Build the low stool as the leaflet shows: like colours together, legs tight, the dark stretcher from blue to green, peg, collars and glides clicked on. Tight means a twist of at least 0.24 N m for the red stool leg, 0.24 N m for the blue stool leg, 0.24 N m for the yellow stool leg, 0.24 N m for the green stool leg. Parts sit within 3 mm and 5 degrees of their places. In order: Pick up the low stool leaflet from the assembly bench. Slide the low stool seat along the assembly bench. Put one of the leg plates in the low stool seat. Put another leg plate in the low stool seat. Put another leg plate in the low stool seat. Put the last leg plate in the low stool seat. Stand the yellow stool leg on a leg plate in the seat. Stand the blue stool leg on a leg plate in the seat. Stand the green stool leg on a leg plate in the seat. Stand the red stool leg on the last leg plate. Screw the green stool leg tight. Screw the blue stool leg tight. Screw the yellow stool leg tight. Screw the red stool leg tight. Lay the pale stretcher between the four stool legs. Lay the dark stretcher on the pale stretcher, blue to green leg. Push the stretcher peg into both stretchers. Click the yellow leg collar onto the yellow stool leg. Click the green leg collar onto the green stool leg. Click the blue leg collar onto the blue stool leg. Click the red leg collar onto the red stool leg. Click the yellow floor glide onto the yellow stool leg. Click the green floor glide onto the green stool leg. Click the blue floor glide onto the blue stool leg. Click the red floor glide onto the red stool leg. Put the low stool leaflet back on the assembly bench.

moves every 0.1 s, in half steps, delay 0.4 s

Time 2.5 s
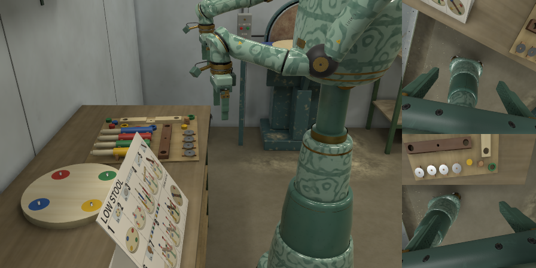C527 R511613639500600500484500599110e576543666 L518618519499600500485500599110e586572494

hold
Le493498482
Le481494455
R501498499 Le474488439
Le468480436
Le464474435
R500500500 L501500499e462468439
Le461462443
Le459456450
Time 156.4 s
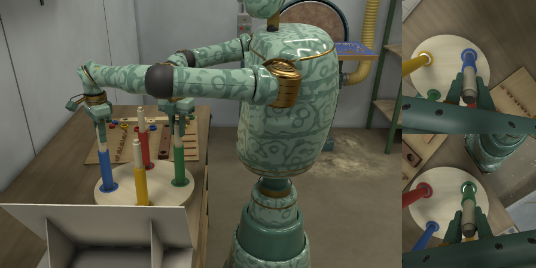C527 R483640522500600499583500445023e487597594 L421639517499600500453500588023e479578474

R504496499499608496500 L499500501496608496500e501512510
R503496497497606497500 L500500503496608499500
R503496497499604499500 L500500503497606500500
R503496497499606499500 L500500503499606499500
R503496497499606499500 L500500503499608499500
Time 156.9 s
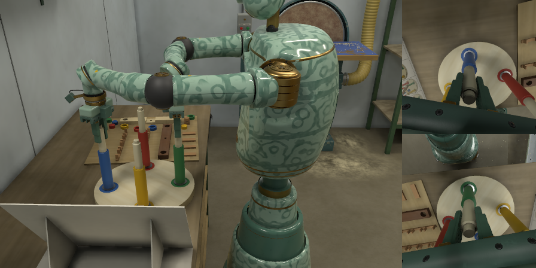C527 R483640522499600500497500400023e486585595 L421639517500600500551500586023e478584473

R501496499499606499500 L501500504499608499500
R501496499500606500500 L501500504499608499500
R501496499500608500500 L501500504499608499500
R501496499500608500500 L501500504500608497500
R503496497501606499500 L503500503499608496500
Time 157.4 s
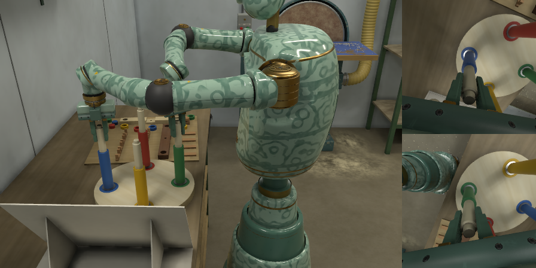C527 R483640522500600499413500450023e487574594 L421639517500600500600500502023e478588473

R503496497501606499500 L504500504499608496500e501508510
R503494497500606497500 L504498504499608496500
R503494497500606497500e519462485 L504498504499608496500
R501494499499606499500e509484489 L504498504499608496500
R503494500499606499500e501496499 L503498503497608497500
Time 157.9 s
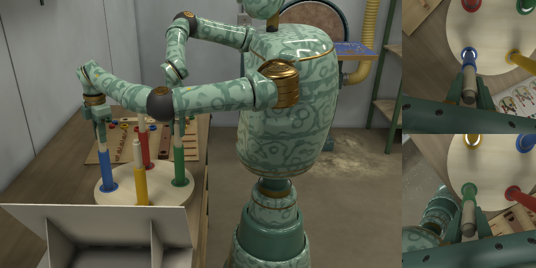C527 R483640522499600499412500548023e491562591 L420639517499600500554501416023e478593474

R503494500499606499500e501496501 L503498503497608497500
R504494499499558499512e496508504 L504498501497558497512
R504494499499474499500 L504498501497474500500
R503494500499412499500 L501500501499412501500
R501500501500394500500 L500498500499394501500
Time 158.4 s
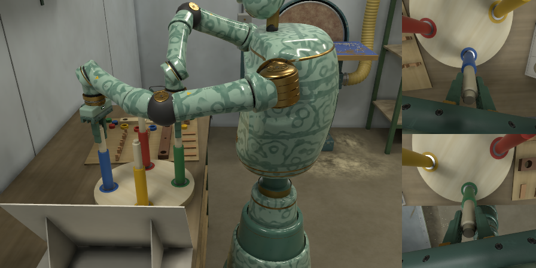C527 R483640522499600500485500599023e494555587 L420639517499600501466500406023e479597475

R500502500500392500500 L500498500499392501500
R500502500499392501500 L501500499499392501500
R500500500500394503500 L501500499500394503500
R503500500500394503500 L503498500500394503500
R503500500500394500500 L503498500501392501500
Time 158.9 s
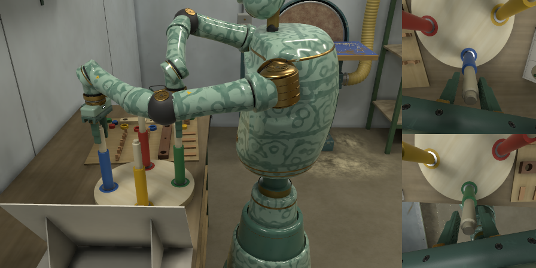C527 R484640522500600500469500595035e491562591 L421639517500600500481500402035e479596475

R500500500501394501500 L500498500501394501500e497480500
R500500500500394503500 L500500500499396501500
R503500500499394501500 L500498500499394501500
R503500500500394500500 L503498500501394501500
R501500501501394501500 L501498499500392503500
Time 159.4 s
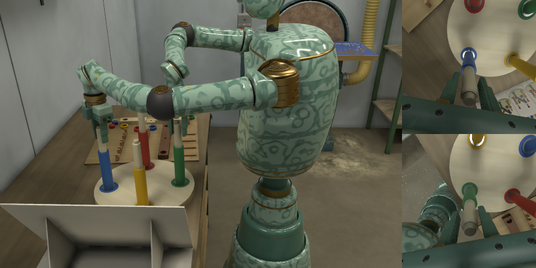C527 R484640522500600499403500522035e487574594 L421639517499600499575500433035e478592474

R501500499500392503500 L501500499499392501500e501478499
R501500499499392501500 L501498501501392501500
R501500501501394501500 L501496501501394501500
R501500501500394503500e504540493 L500498500500394503500
R503502500499394501500 L501500499499394501500
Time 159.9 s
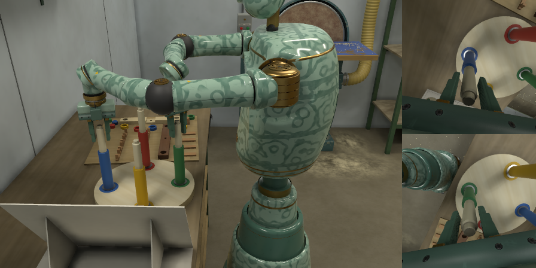C527 R484640522500600499429500429035e486585595 L421640517499600499596501528035e478587474

R501502501500394500500 L503498500500394500500
R501500501501394501500e509540489 L500498500500394503500
R500500500499394501500 L500498500500394503500
R501500499499394501500 L501498499500394503500
R503500500500394503500e506520492 L500498500500394503500e503476506
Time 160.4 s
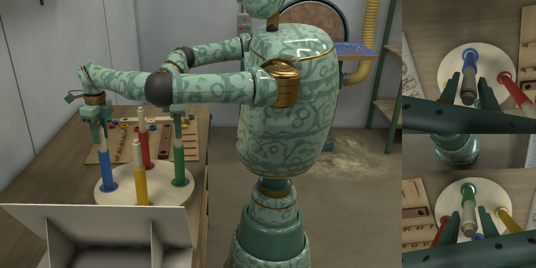C527 R484640522500600499514499401035e487596594 L421640517500600499536501593035e478582474

R503500500501396501500e503506497 L503500500501396501500
R501500501500394500500e501502499 L501498499501392501500
R500500500500394500500e501506499 L500498500500394503500
R500500500499394501500 L501498501500394503500
R500498500500416500500 L501498501500416503500
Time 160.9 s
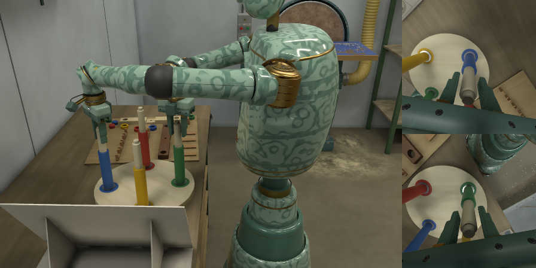C527 R484640522500600499595500469035e489606592 L421640517500600499432501573035e478577475

R501498501500460500500 L501498499500460500500
hold
hold
hold
R501500499500546500481 L501498501500546500481
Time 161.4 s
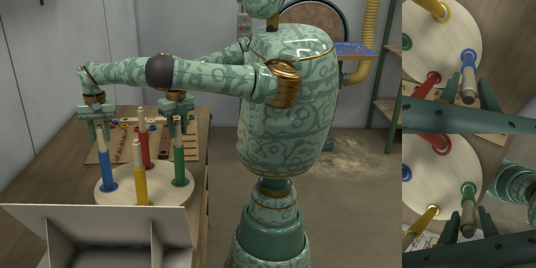C527 R484640522500600500584500555035e490609590 L421640517500600500400500492035e479572477

R501500499501590501500 L501500501500592500500
R503498500501606499500e490464510 L500500500501606499500
R503498500501608499500 L500500500501608499500
R503498500501608499500 L500500500500608497500
R503498500501606499490 L500500500500606497490
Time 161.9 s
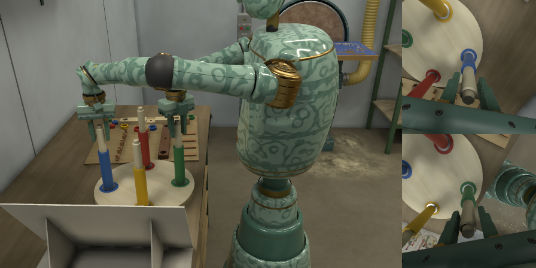C527 R483640522500600500586500551023e490608591 L421640517501600500400501497023e479573477

R503498500501608499500 L500500500500608497500e497518500
R503498500500608497500 L500500500499608496500
R503498500500608497500e496460501 L500500500499608496500
R504496499500608497500 L500500500499608496500
R504496499500606497500 L500500500499608496500
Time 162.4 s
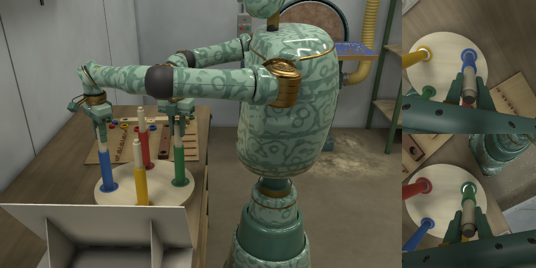C527 R483640522500600500589500455023e487597594 L421640517499600500444499583023e479578474

R504496499500606497500 L500500500499608496500
R504496499500606497500 L501500501500606497500
R503496497500608497500 L500500503500608497500e498512510
R503496497500606497500e504464496 L500500503500606497500
R503496497500606497500 L501500501500606497500
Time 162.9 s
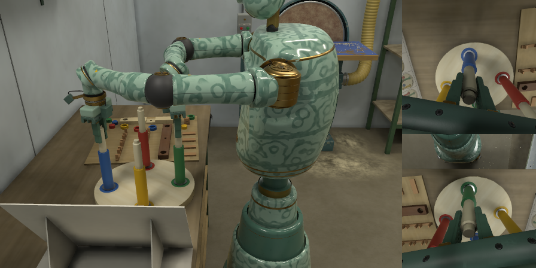C527 R483640522500600500507500400023e486586595 L421640517500600501542499591023e478583473

R503496497500606497500 L501500501500608497500
R503496497500606497500 L501500501500608497500
R503496497500608497500 L503500503499608496500
R503494497500608497500 L503500503500608494500
R503494497500606497500 L503500503500608494500
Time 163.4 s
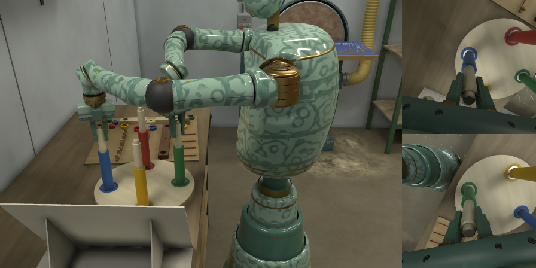C527 R483641522500600500419500442023e487575594 L421640517500600500599500513023e478587473

R503494497500606497500 L503500503499608496500
R503494500500606497500 L503500503499608496500
R503494500501608496500 L504500501499608496500
R503494500501606496500e517468486 L504500501499606496500
R503494500500606497500e506490497 L504500501499608496500
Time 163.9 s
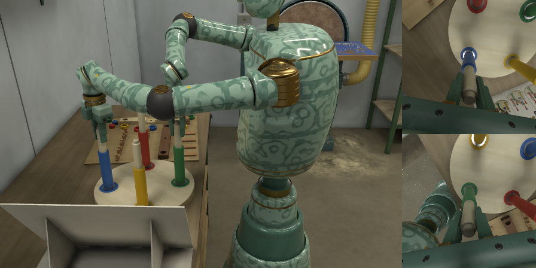C527 R483641522500600499408500538023e490563592 L420640517499600500563500422023e479592474

R503494500499606499500e499502504 L504500501497608497500
R503494500499592499512e497504503 L503500503497594497512
R503494500499516499500 L503500503499516499500
R501496501499436499500 L503500500497436500500
R500500503500400500500 L501500499497400500500e497478494
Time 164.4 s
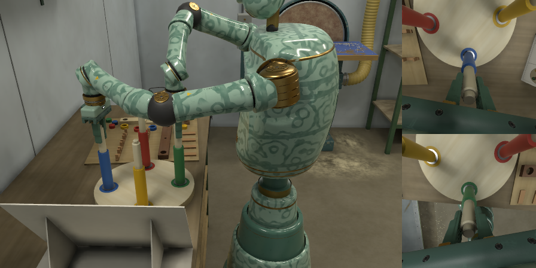C527 R483641522500600500484500599023e494555587 L420640517500600500466500406023e479597475

R499502501499394501500 L500500500499392501500
R501502499499392501500 L500498500499392501500
R503500500500392500500 L503498500499394501500
R503500500500394500500 L501496499499392501500
R501500501499394501500 L501498499499392501500
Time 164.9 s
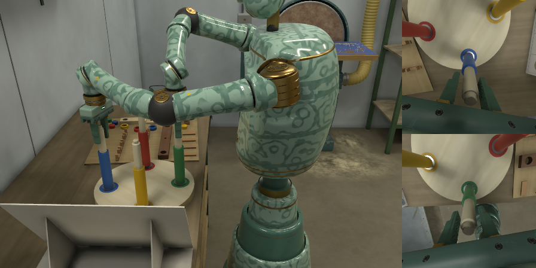C527 R484640522500600500479500598035e491561590 L421640517501600499471500404035e479596476

R501500501500392503500 L500498500499392501500
R500500500500396503500 L501500501499396501500
R501500499500396500500 L501498499499396501500
R503500500500394500500 L501498499500394503500
R501500501499392501500 L500500500500392503500e499478496
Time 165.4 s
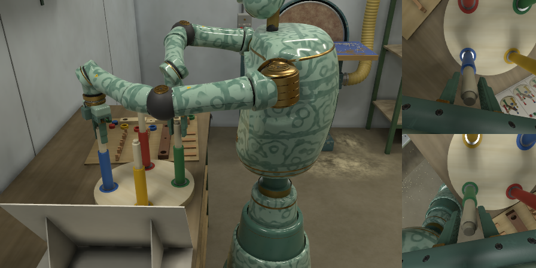C527 R484640522501600499409501542035e487573594 L421640517501600499559499420035e478592475

R500500500499394501500 L500498500499392501500
R501500501499396501500 L501498501500394500500
R503500500499394501500e503544494 L501498501501394501500
R501500499500392503500 L501498499499394501500
R501500499500392503500 L501498499499394501500
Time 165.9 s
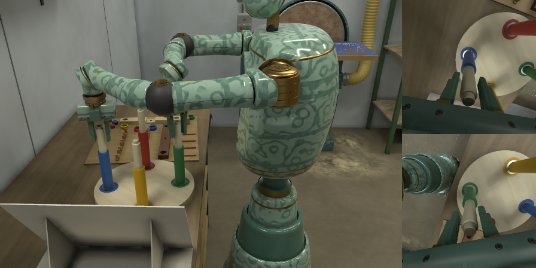C527 R484640522501600499417501444035e486584595 L421640517501600499600499508035e478587474

R501500501499394501500 L501500501500392503500
R501500501500394500500e509544492 L500498500500392503500
R500500500500394500500 L501498499499394501500
R501500499499392501500 L501498499500394500500
R503500500499394501500e506524494 L500500500501394501500e501476504
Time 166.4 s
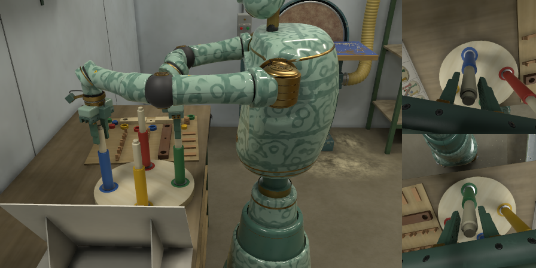C527 R484640522501600500514500401035e487595594 L421640517501600500537500593035e478583474

R501500501499394501500e503510497 L500498500500394503500
R500500500499394501500e501504499 L501498499499394501500
R500500500499394501500e501506499 L503498500499394501500
R503500500500394500500 L500498500499394501500
R503500500500402500500 L500498500500402503500
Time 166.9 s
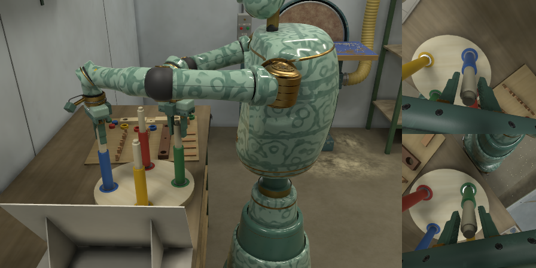C527 R484640522501600500591499460035e489605592 L421640517500600500440500580035e478578475

R500500500500438500500 L500498500500438503500
R500500500500478500500 L503498500500478500500
hold
hold
R503498500500544500481 L500500500500544500481
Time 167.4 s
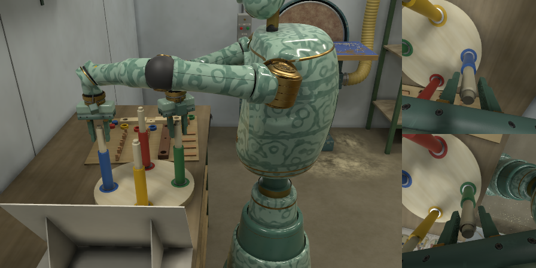C527 R484640522500600500584500555035e490609591 L421640517500600500400500493035e479572477

R503498500501588501500e490472510 L500500500501588499500
R500498500501602501500 L501500499500602497500
R503498500500604500500 L499500499500604497500
R503498500501604499500 L500500500500604497500
R503498500501602499500 L500500500500602497490
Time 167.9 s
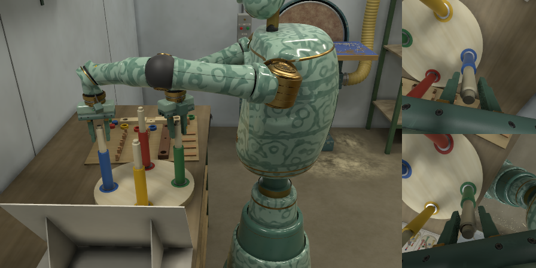C527 R484641522501600500585500552027e490608591 L421640517500600500400500496024e479573477

R503498500501602499490e494464506 L500500500500602497500e500514500
R503498500501604499500 L500500500499604496500
R501496499501602499500 L500500500499604496500
R501496499501602499500 L500500500499604496500
R503496500501602499500 L500500500497602497500
